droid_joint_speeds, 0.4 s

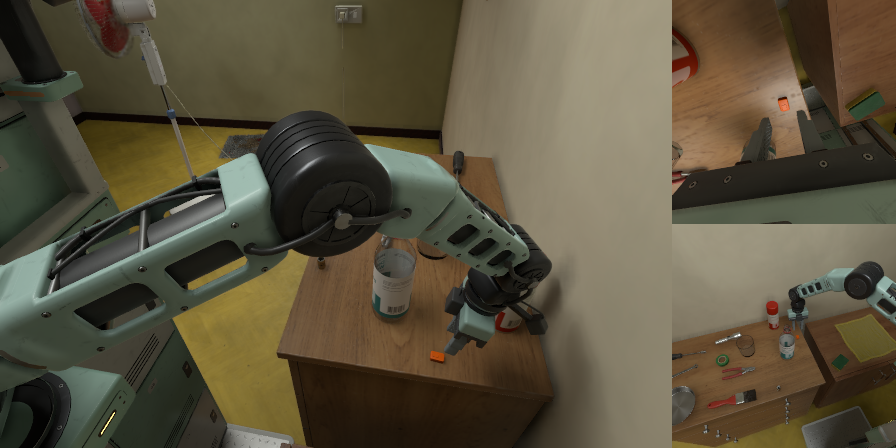R joints -31 67 0 65 8 58 34, 726 216 81, -21 2 -98, -14 -99 1, 36. Torso joints 884. Camera 607 -199 679, -16 75 -64, 98 19 -3

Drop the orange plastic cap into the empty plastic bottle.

[-0.01, 0.18, 0.01, -0.06, -0.01, -0.11, -0.04, 0.67, 0.000]
